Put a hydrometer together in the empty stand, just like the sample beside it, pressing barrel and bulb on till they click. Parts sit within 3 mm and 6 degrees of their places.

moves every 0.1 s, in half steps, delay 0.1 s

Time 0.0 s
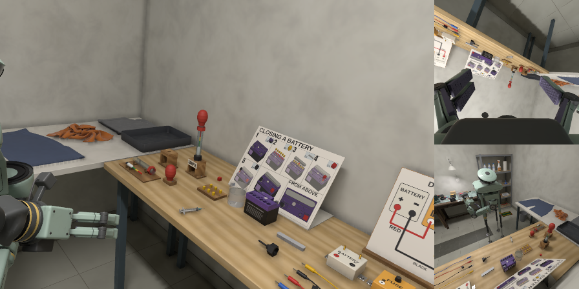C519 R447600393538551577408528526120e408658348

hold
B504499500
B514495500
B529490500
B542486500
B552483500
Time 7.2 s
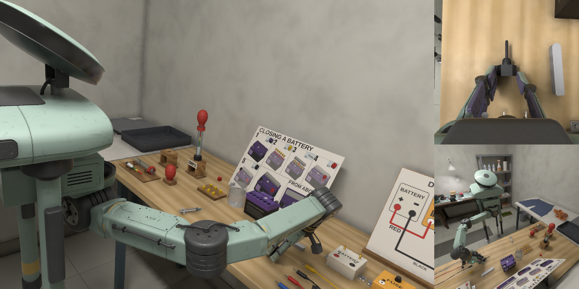C519 R567654467470590532573499568039e508611401

R500502500
hold
hold
R500496500
R500486500
R500470500
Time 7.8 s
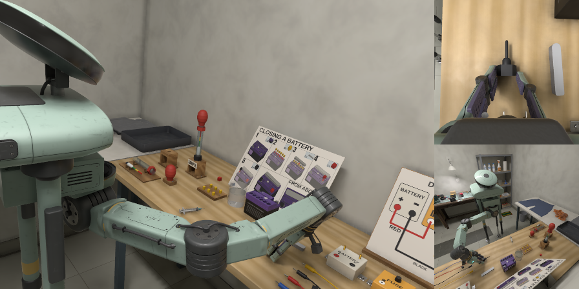C519 R567654467470590532573499568038e508611401

R500458503500498497500
R490458515500496494500
R479464528500492492500
R470468541503488489500
R463472551505484485500
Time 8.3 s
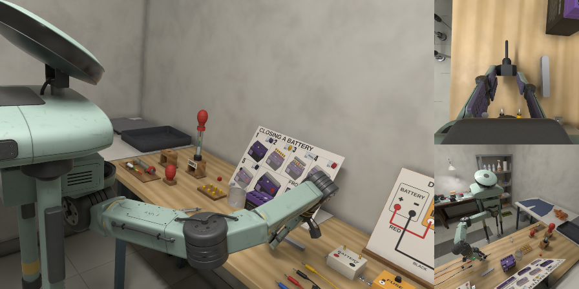C519 R564644471474591531570496571038e508606401

R457476559505482479500
R453476566508478476500
R448480570508476473500
R447480575508474473500
R445482576507474472500
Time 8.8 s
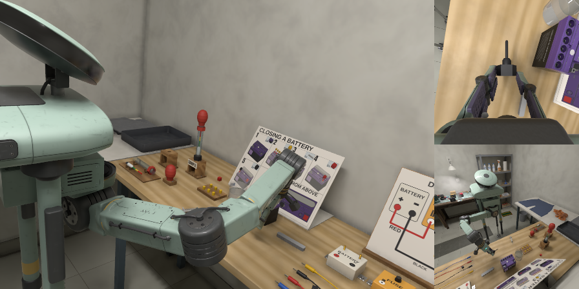C519 R552638488488594532552478582038e506602399

R444482580507474472500e505496511
R442484582508474471500
R438482586508472471500
R438482586508472471500
R438482589509474472500
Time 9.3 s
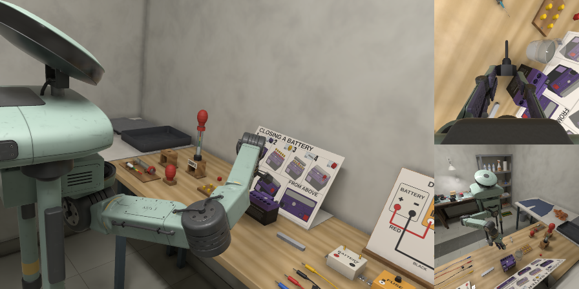C519 R536633510504593537523463590038e507599403

R439484587508474473500
R435484588507474472500
R436484587508474471500
R436484587508474471500
R439486587508474471500
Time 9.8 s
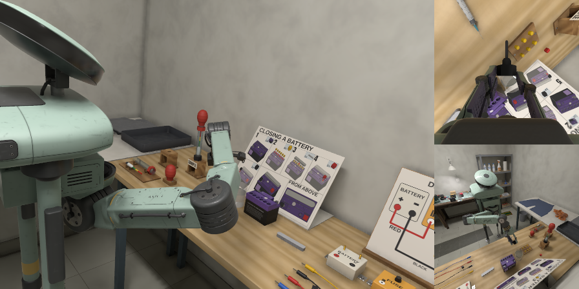C519 R519629533518587546490455589038e510593415

R436486590508472471500
R436484587508472471500e512488574
R435484588508474471500e517508585
R436484590508474471500e513508590
R436486590508474471500e504498589
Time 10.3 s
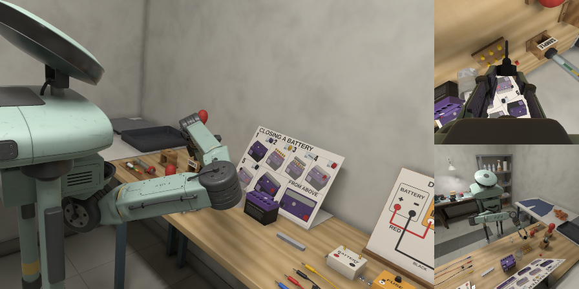C519 R502625556528577557457457580038e513588434

R435484588508472471500e504512595
R435486588508474471500e500512593
R439488587508474471500
R436486587508474471500
R439488584508474471500e486516584
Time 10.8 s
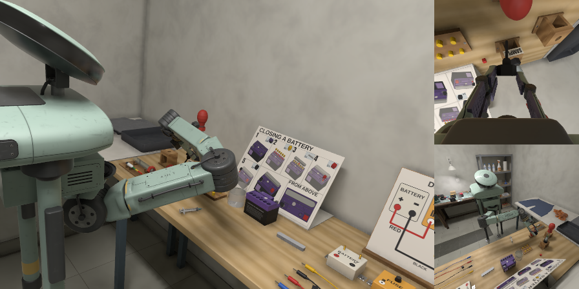C519 R485621580532565569429468563038e513589458

R442488582508472471500e485524580
R442492582508472471500
R446490577508474471500
R449492575508478473500
R452496572506480478500
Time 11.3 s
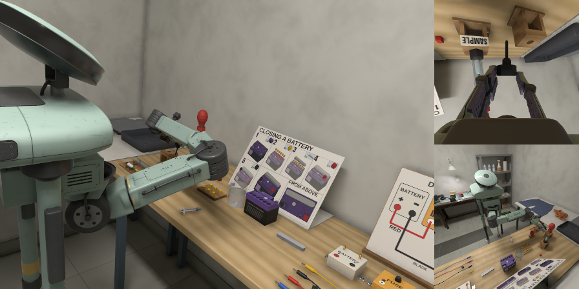C519 R469619601529552580410486542038e507591479

R455498566505482482500
R463500560503486483500
R472502549503490489500e475498537
R478504537503492492500
R489508521
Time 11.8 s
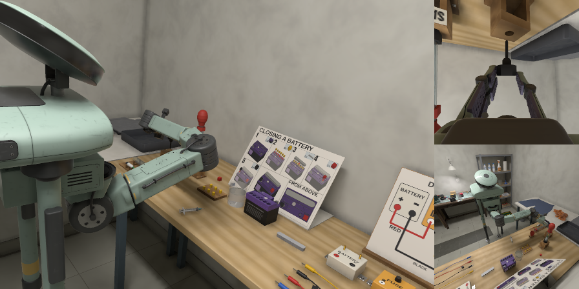C519 R459619617526545586404498530038e499591493

R498508507
hold
R501502499
hold
hold
R500510497500498497500
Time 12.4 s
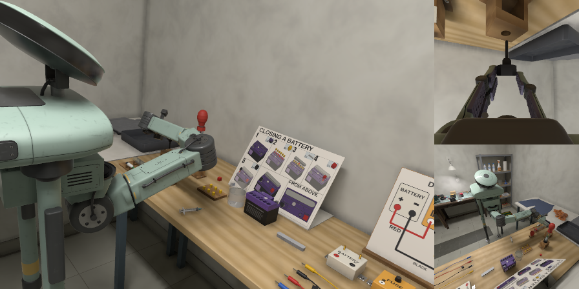C519 R458620619525544586404499528038e498591495

R502520496
R503532497
R503540497
R500540497
R499536499
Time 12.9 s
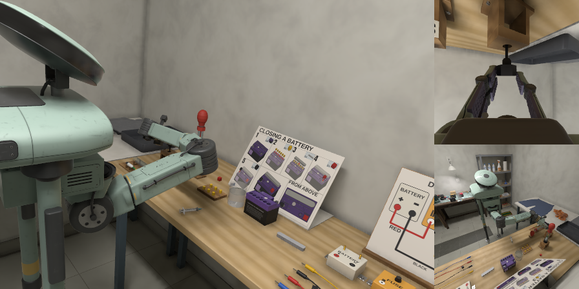C519 R458627618525544586404501528038e499595495

R500528500
R500522500
R500518500
R500514500500500500512e498504504
R500514500
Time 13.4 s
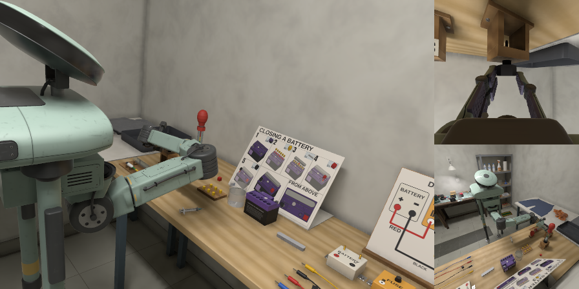C519 R458634618525544586404501528038e500599495

R500510500
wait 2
R500500500
hold
R500500500
R497494494
R496486487
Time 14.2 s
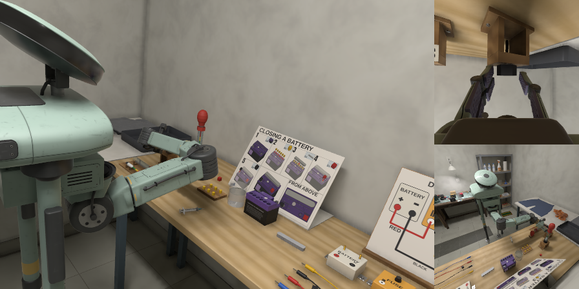C519 R458635618525544586404501528050e500600496

R494474476499498499500
R490468469496494498500
R487472466492484497500e511464465
R481482468489476494490e511464462
R478494468486470491500e511466459
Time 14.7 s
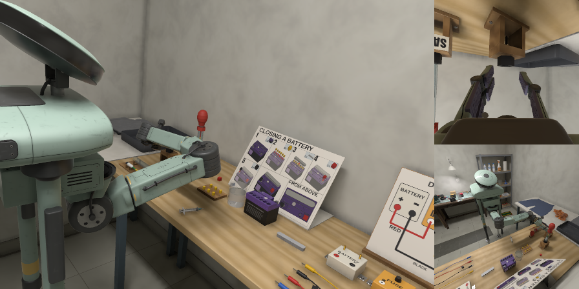C519 R456629612521546586403502522050e502595491

R477502470483466491500e515490467
R475508471482464489500e518508472
R474512472482464489500e512502478
R471516472482464492500e506492480
R471518472482466492500
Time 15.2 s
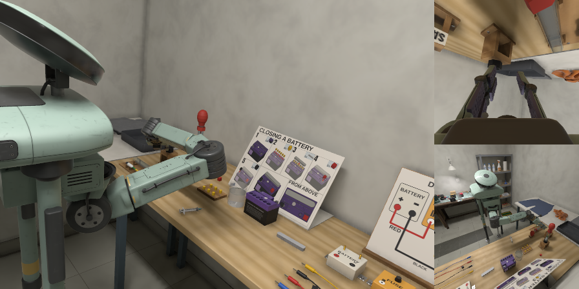C519 R450630603500557582401513491040e506592482

R473522474483466491500
R473524474482464489500
R475524477482464489500
R475524477482464489500
R477524481482464489500
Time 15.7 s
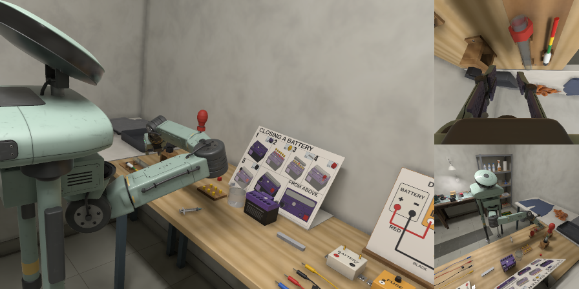C519 R442635596482570569411517459040e506590480

R478524482483466491500
R482522487485472492500
R486520491489478494500
R490516498493486496500
R496512504
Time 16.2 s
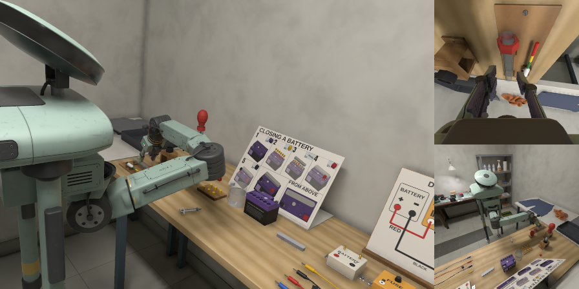C519 R437641592471580552427516434040e505595485

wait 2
R500500500
hold
R499502501
R496512507
R491522514
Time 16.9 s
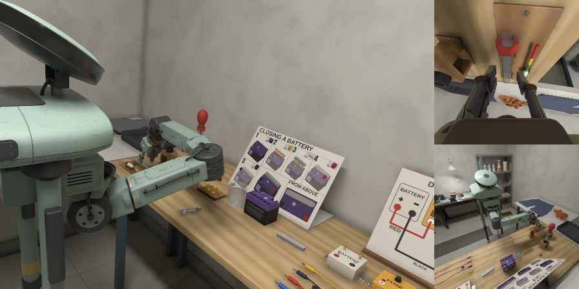C519 R436643593470581550428516432040e505595487

R489532521
R486536524
R487532521
R490526515501500501476
R495516510
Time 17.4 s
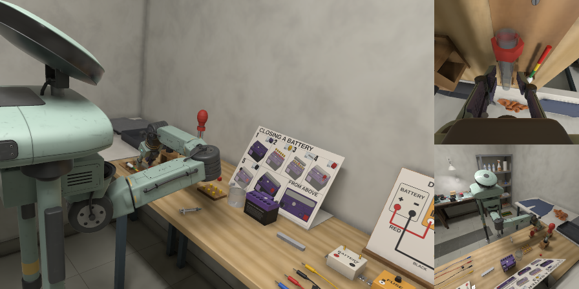C519 R433651598470581550428516432040e502599492

R500510506
hold
hold
hold
hold
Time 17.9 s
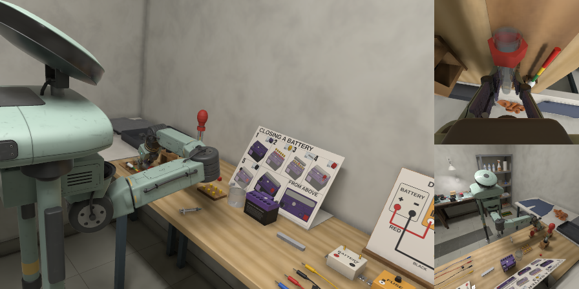C519 R433653599470581551428516432025e502601493

hold
R500492500
R500484500
R500470500500498497500
R500460500500496494500
